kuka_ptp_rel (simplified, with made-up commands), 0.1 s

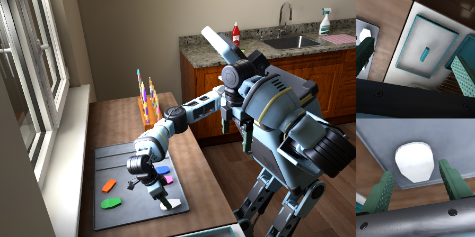R joints 111 -7 -92 41 -72 98 57, 532 36 40, -40 7 -91, -16 -99 0, 64. L joints 156 49 -82 108 -50 115 -110, 353 238 385, 0 0 -100, 0 100 0, 110. Torso joints 415. Base. Camera 810 948 903, -32 -83 -47, -92 38 -6

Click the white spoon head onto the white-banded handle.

R: PTP_REL {A1 -0.43, A2 0.19, A3 -0.17, A4 0.53, A5 -0.17, A6 -0.50, A7 0.23}
